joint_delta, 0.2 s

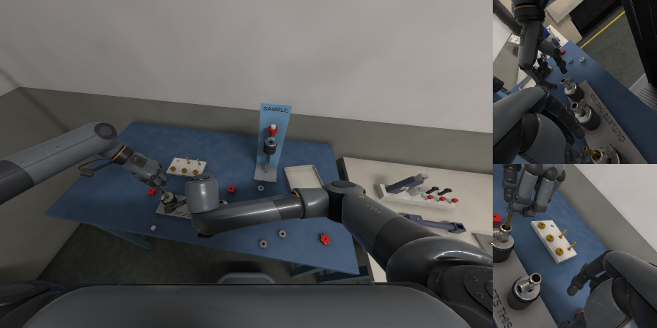R joints 49 16 -82 112 13 -91 85, 405 147 157, 0 0 -100, 96 27 0, 20, tips 17 21 123, 26 71 125, 6 44 75, -13 40 67. L joints 19 84 -30 107 118 -73 -82, 441 335 168, 0 2 -100, 17 99 2, 12, tips 17 -31 124, 25 -59 125, 6 -61 124, -13 -40 64. Torso joints 798. Base. Head 0 52. Camera 126 0 696, 62 0 -79, 0 -100 0

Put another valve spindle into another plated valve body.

R500500501500501500499501t500500500i500500500m500500500r500500500 L541534511507542485543512t500505500i501492500m500493500r500500502
